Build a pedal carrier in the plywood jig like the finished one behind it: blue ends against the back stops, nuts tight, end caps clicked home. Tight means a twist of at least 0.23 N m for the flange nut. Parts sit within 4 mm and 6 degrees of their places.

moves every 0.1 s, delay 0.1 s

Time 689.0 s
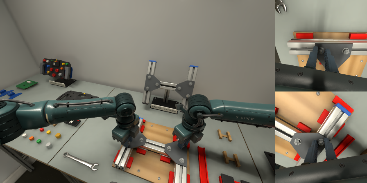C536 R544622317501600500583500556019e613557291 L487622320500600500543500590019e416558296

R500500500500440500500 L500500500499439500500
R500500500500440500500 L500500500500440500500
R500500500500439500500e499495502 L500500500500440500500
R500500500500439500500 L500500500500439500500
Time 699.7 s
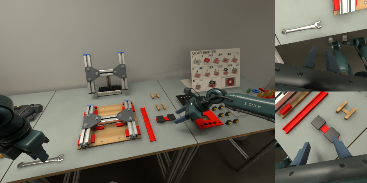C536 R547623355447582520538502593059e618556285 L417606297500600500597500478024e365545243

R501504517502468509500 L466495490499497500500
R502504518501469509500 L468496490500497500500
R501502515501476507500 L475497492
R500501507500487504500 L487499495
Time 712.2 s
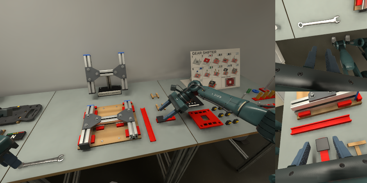C536 R530625362431571486480501598059e597572302 L400604292500600500599500483024e362545226

R498500500
hold
hold
hold
R497507499
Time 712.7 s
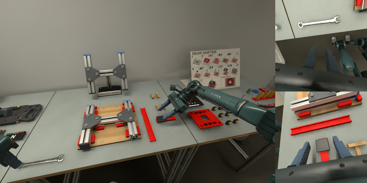C536 R530625362431571486480501598059e597572302 L400604292500600500599500483024e362545226

R494514498
R495518498
R497516499
R499511499
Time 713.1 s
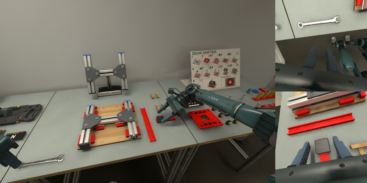C536 R528631361431571485480501598059e595574303 L400604292500600500599500483024e362545226

R499505500
R500501500
hold
R500500500500500500460
R500500500500500500460
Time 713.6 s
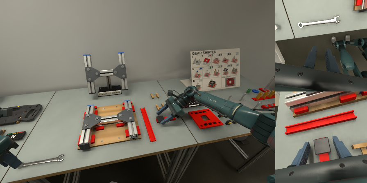C536 R528633361431571486480501598059e594575303 L400604292500600500599500483024e362545226

R500500500500500500460
R500500500500500500460
R500500500500500500460
R500500500500500500490
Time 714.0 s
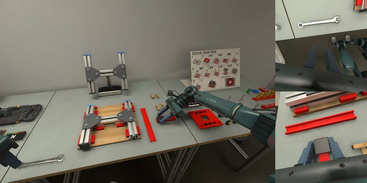C536 R528633361431571486480501598039e594575303 L400604292500600500599500483024e362545226

R500500500500500500490
R500500500500500500490
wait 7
R501500500
hold
hold
R501492500
R501485498500499499500
R501487488502492492500
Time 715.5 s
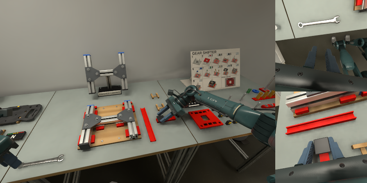C536 R528631361431571486480501598038e595575302 L400604292500600500599500483024e362545226

R499494475505483484500
R497497462510474475500
R495497455514468470500
R490497455519465470500
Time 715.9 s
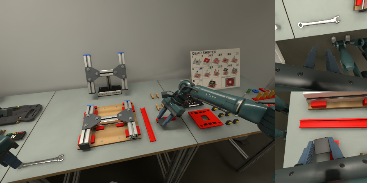C536 R528628352452585479459500591038e597569303 L400604292500600500599500483024e362545226

R484497460523464472500
R478497466527464476500
R473497471530464479500
R467497476532465483500e465497520
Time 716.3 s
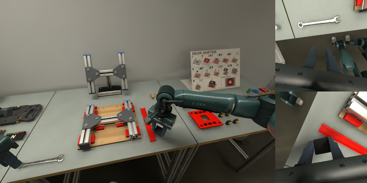C536 R520626334501600502416500553038e592563309 L400604292500600500599500483024e362545226

R462497480533465488500e459499519
R459496484534466493500
R458496487533467497500
R463497491528473500500
